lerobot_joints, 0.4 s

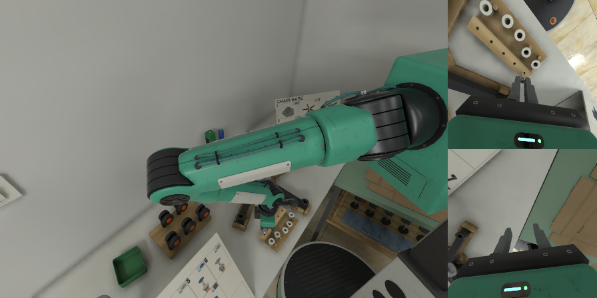R joints 73 47 -107 115 -115 69 101, 452 -207 167, 0 0 -100, -45 -89 1, 47. L joints 51 79 -122 131 26 -51 -33, 198 369 84, 0 0 -100, -92 39 0, 10. Torso joints 808. Base. Camera -168 610 852, 74 -19 -65, -30 -95 -5
{"right_j1.pos": 72.7, "right_j2.pos": 47.4, "right_j3.pos": -107.3, "right_j4.pos": 115.2, "right_j5.pos": -114.9, "right_j6.pos": 69.1, "right_j7.pos": 101.4, "right_grip.pos": 43, "left_j1.pos": 50.9, "left_j2.pos": 78.6, "left_j3.pos": -121.7, "left_j4.pos": 130.5, "left_j5.pos": 25.6, "left_j6.pos": -51.0, "left_j7.pos": -33.4, "left_grip.pos": 9, "t1.pos": 807.9, "forward.pos": 0.0, "left.pos": 0.0, "turn_left.pos": 0.0}

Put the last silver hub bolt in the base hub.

{"right_j1.pos": 72.7, "right_j2.pos": 47.4, "right_j3.pos": -107.2, "right_j4.pos": 115.2, "right_j5.pos": -114.8, "right_j6.pos": 69.1, "right_j7.pos": 101.4, "right_grip.pos": 43, "left_j1.pos": 63.2, "left_j2.pos": 73.8, "left_j3.pos": -116.5, "left_j4.pos": 127.2, "left_j5.pos": 46.4, "left_j6.pos": -56.6, "left_j7.pos": -44.0, "left_grip.pos": 0, "t1.pos": 807.5, "forward.pos": 0.0, "left.pos": 0.0, "turn_left.pos": 0.0}
